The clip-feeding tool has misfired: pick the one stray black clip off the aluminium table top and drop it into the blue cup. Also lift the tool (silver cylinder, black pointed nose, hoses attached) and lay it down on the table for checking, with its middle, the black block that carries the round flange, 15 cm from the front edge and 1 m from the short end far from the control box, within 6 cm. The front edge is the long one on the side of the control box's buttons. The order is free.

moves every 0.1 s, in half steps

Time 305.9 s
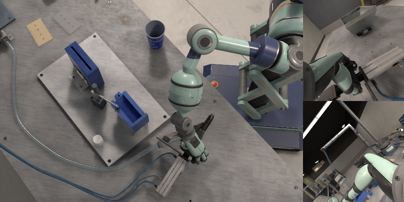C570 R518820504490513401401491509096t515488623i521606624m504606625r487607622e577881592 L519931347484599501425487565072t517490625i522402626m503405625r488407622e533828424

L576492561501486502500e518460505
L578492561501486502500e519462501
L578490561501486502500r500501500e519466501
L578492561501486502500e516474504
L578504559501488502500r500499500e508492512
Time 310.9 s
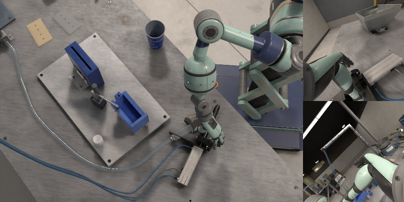C570 R519820505489513401401491509096t515488623i521606624m504606625r487607622e577882592 L534935361475596486419487557096t515508624i521398625m504398625r488397622e538820430

hold
L504500499
L503514497
L503530497499500502500e483538499
L501542498e479550500
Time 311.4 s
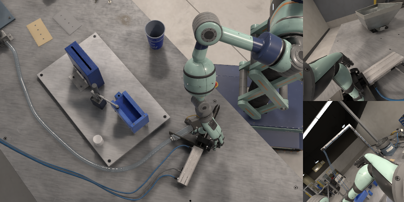C570 R519820505489513401401491509096t515488623i521606624m504606625r487607622e577882592 L534938361474596486419486557096t515509624i521399626m504397625r488397622e536823429

L504546499498498501500e478558504
L502544499498498501500e481558512
L502536501e486554515
L501528502499500502500
L501522502
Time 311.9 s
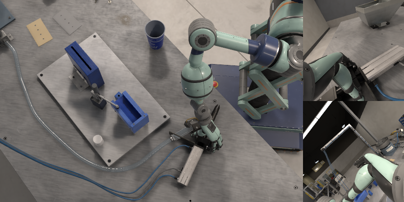C570 R519820505489513401401491509096t515488623i521606624m504606625r487607622e577882592 L534949361473595484419487556096t515509624i521398625m504397625r488397622e532833429

L501514502
hold
L500502500i499500500
hold
Lt500497501i499499500m500502501
Lt500493501m500505501r500504500
Lm500505500
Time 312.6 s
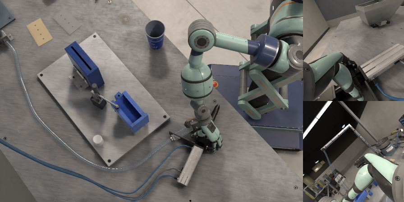C570 R519820505489513401401491509096t515488623i521606624m504606625r487607622e577882592 L534951361473595484419487556094t515506625i521395625m504399626r488398622e532835429

Lm500504500r500504500
Lt500497499m500504499r500504500
Lm500505500r500504500
Lt500497500m500505500r500504500
Lt500494500m500501500r500504500
Lr500504500
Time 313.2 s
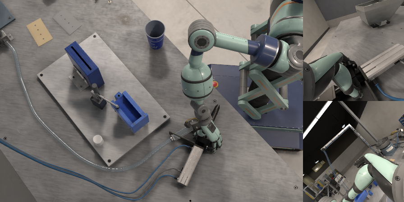C570 R519820505489513401401491509096t515488623i521606624m504606625r487607622e577882592 L534951361473595484419486556083t515499624i521396625m504406625r488405622e532835429

Lt500495500r500504500
Lt500495500r500504500
Lt500495500r500504500
Lt500496500i500503501m500502500r500497500
Lt500483499i500511503m500506500
Lt501470496i500518504m500510500
Lt502465494i500520504m500511499r500503500
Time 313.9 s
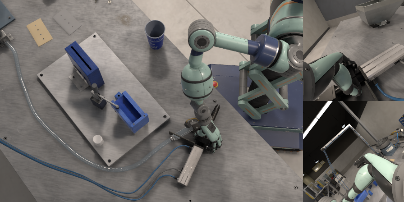C570 R519820505489513401401491509096t515488623i521606624m504606625r487607622e577882592 L534951361473595484419486556075t515493624i521398626m504407625r488407622e532835429

Lr500504500
Lt502465494r500503500
Lr500497500
hold
hold
L498486501499502498500i499517503r500503500
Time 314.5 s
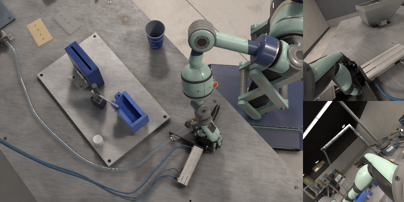C570 R519820505489513401401491509096t515488623i521606624m504606625r487607622e577882592 L534951361473595484418486556074t516492624i521399626m504408625r488407622e532835429

L498470501e506490513
L499452498e511470509
L506434500500500500500i499515503r500497500e517454510
L524420510500496500500e525442522
L542418521501494502500
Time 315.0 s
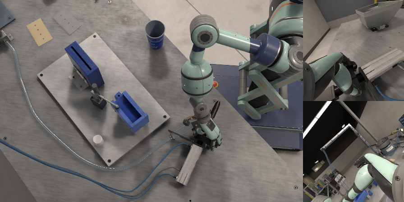C570 R518820504489513401401491509096t515488623i521606624m504606625r487607622e577882592 L533943361474595484418487556073t515493625i521402627m503408625r488408622e535825430

L566436535501492502500i500516503r500504500e530458545
L581474541501492502500e519500559
L571520536500494500500e498548557
L555548525500496500500t496464494r500496500e484576546
L544548516e485576534
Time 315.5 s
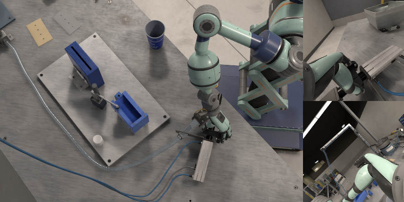C570 R518820504489513401401491509096t515488623i521606624m504606625r487607622e577882592 L544942368475595482414487550072t525494625i521404627m503409625r488410622e537828440

R514496504 L538536510e490562522
L534522509t493463494r500504500e495546520
L534512509
L532500509502500499500
Lr500496500
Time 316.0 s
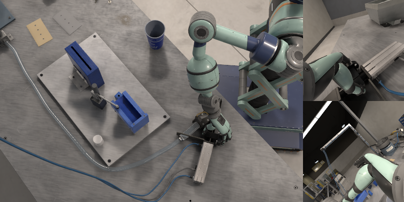C570 R518820504489513401401491509096t515488623i521606624m504606625r487607622e577882592 L545950368475595482414487550073t527495624i521404627m504410625r488411622e534837440

L529490508
hold
Lr500504500
hold
L529488506
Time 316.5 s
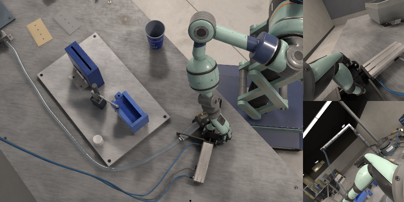C570 R518820504489513401401491509096t515488623i521606624m504606625r487607622e577882592 L545950368475595482414487550073t527495624i521404627m504410625r488409622e534837440

L522480504r500496500
L513472500e508500521
L502460493e508490514
L493454490r500504500e508482514
L480448483e509480508
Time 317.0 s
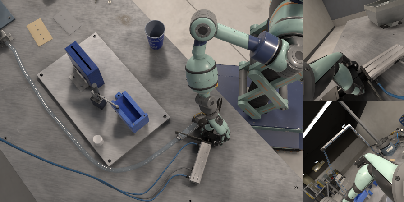C570 R518820504490513401401491509096t515488623i521606624m504606625r487607622e577882592 L542946366476596483414488550073t522494625i521403627m503408625r488407622e535834440

L470444477e507478502
L463444473t500464494r500496500e506474492
L462442471e503478482
L465438473t505465494i498516502r500499500e505478482
L469432478t507465494r500504500e509468481
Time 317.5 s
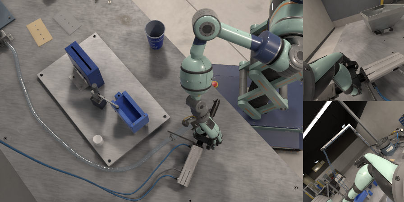C570 R518820504489513401401491509096t515488623i521606624m504606625r487607622e577882592 L532934359477596483414488550072t515491625i522403627m502406625r488406622e537825435

L477426484m502513500e514460477
L485422490e519454480
L492422494t506467493e521460494
L498424499
L503438503
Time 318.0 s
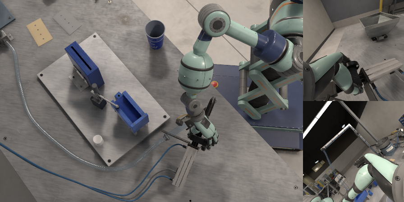C570 R518820504489513401401491509096t515488623i521606624m504606625r487607622e577882592 L527918356477596483414488550072t520491625i521402627m502406626r488407622e543812433

L505450503499500504500t504467494i498517502m501512499r499502500
L507468504
hold
hold
L504488501t506467494r500503500
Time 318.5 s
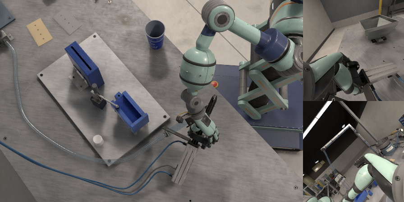C570 R519820505489513401401491509096t515488623i521606624m504606625r487607622e577882592 L527913356476596483414488550072t519491625i521403627m501406625r487407622e545809434

hold
hold
hold
hold
Lt506466494r500502500
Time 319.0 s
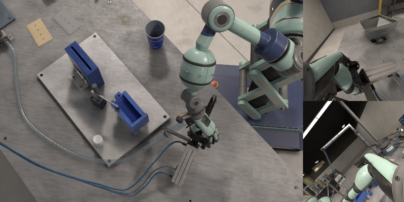C570 R519820505489513401401491509096t515488623i521606624m504606625r487607622e577882592 L527913356476595483414488550072t520491625i521403627m501406625r487407621e545809434

hold
hold
L521496508
L536504517e495514506
L549510525e496514507
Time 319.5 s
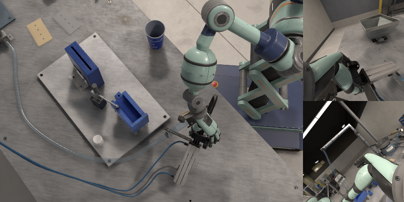C570 R518820504489513401401491509096t515488623i521606624m504606625r487607622e577882592 L528914357476595483414487550072t521491625i521403627m501407626r487407621e545809435

L554512528t497466493i500515502m503511499r501501500e496514507
L556518529e495516506
L554522528e493520504
L550528527t504467493r500507501e489526505
L545532524t504467494r500507501e485532504
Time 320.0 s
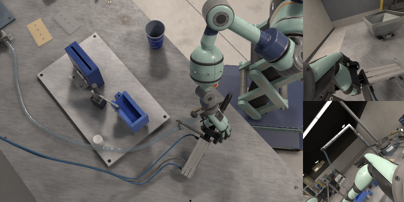C570 R519820505489513401401491509096t515488623i521606624m504606625r487607622e577882592 L541923364475595482415487551072t513491625i522403627m503405626r488404621e545810436

L535538521e478548511
L528542519e476564524
L522546517e477568534
L519550515e478574533
L516550512e481576535
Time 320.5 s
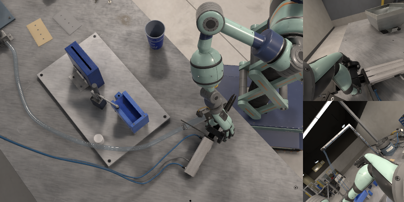C570 R519820505489513401401491509096t515488623i521606624m504606625r487607622e577882592 L546937368475595482415487550072t513491625i522403627m503405626r487405622e539823439

L513546509e485574534
L512536507e490566530
L512526505e494554529
L511518503
L509514502r501501500
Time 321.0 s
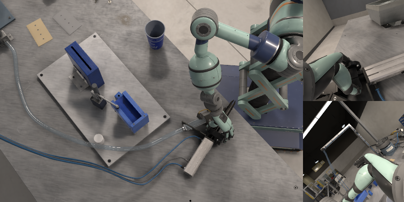C570 R519820505489513401401491509096t515488623i521606624m504606625r487607622e577882592 L547948369474595482415486550071t514491625i522403627m504405626r486408622e535834440

L509512504r501499500
Lt504467494r501497500
hold
Lr501502500
L508512506t502475497i498511502m500509500
L505506503t501491500i499504501m500503500r500501500
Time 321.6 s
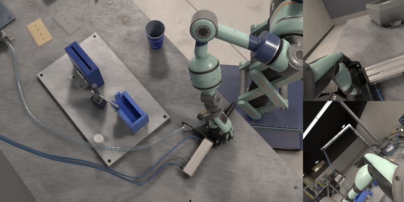C570 R519820505489513401401491509096t515488623i521606624m504606625r487607622e577882592 L547949369474595482415486550071t513491624i523403627m504406626r487408622e535835438

L502496499t500501500i500499500m500499500r500499500
L501480496r500498500e508508529
L502462493t499500500m500499500r500498500e512488528
L504444491t499500500i500501500m500499500r500498500e517472524
L504430491t500502500i500498500m501498500r500496500e523460522
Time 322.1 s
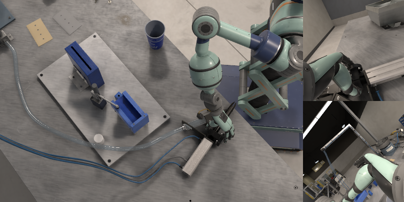C570 R519820505489513401401491509096t515488623i521606624m504606625r487607622e577882592 L547942369475595483415487550075t513493625i523402627m504403626r487405622e537828439

L496416487t501506500i500495499m500494500r500493500e531448520
L488404479t501511500i499495499m500491500r500492500e536440517
L478406473t501514500i499496499r501493500e535442506
L471414473t501512499i499497499r501495500e530448495
L474434476e519466492
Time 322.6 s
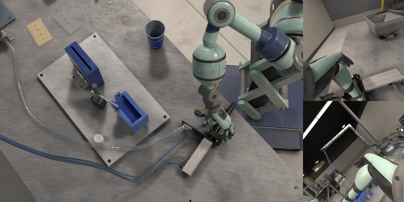C570 R519820505489513401401491509096t515488623i521606624m504606625r487607622e577882592 L542920364475595483414487550096t514508624i522395625m504394626r487395622e547809438

L480454483e509484495
L493478492
L499492496
Lr500501500
Lm500501500
Lm500502500
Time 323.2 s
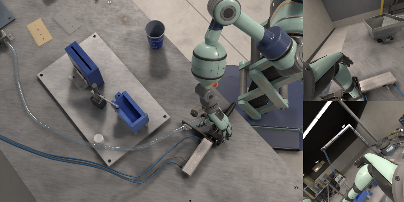C570 R519820505489513401401491509096t515488623i521606624m504606625r487607622e577882592 L540913362475595482414487550096t515511624i522394624m504395626r488395622e549805437

hold
L504500499
hold
L504500499
hold
Li499501500
hold
Li500501500
hold
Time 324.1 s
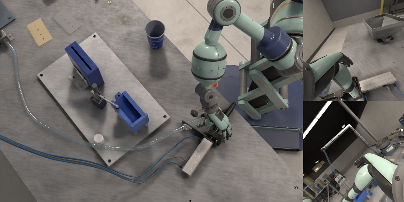C570 R519820505489513401401491509096t515488623i521606624m504606625r487607622e577882592 L540914362475595482414487550096t515511624i521396624m504396626r488395622e549805437

hold
hold
hold
hold
hold
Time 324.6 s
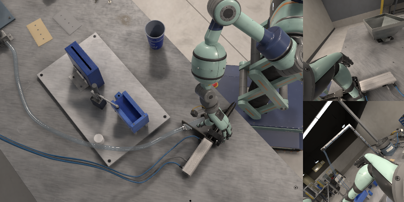C570 R519820505489513401401491509096t515488623i521606624m504606625r487607622e577882592 L540914362475595482414487550096t515511624i521396624m504396626r488395622e549805437

done
